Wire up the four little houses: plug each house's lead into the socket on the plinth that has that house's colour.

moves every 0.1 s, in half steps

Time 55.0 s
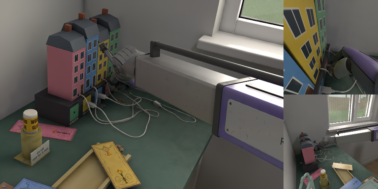C527 R486622501450582528557507582000t511546619i516566623m506533570r492529564l483531557e511577441

R500498497t507517491i505470490
R500498497t506518491i503472491
Rt506518491i504473491
R500498497t506517492
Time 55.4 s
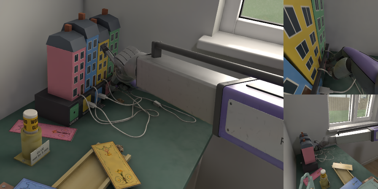C527 R487623501450582527557507582000t513545620i528562623m507533570r492529564l483531557e512577441

Ri493477492
hold
Ri491479493
hold
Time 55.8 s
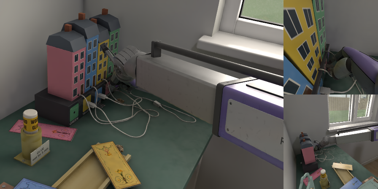C527 R486622501450582528557507582000t511544620i520564623m506533570r492529564l483531557e511577442

hold
hold
R503500500t507516492i502478493m501500500r499500499l500500501
R504500501t506505497i501487497m500500505r499500503l500500502
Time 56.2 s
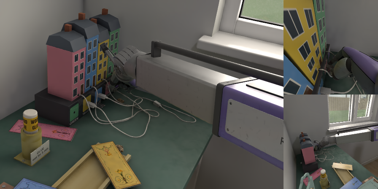C527 R486622501449582528556507582000t510543621i518563623m507533571r492529564l483531557e511577442

R506498503t505490501i499500500m500499509r499501509l500501509
R509496503t505483501i498507500m499503514r500501508l500501512
R513484498t504483501i497509501l500501511
R521472493m500504508r500501503
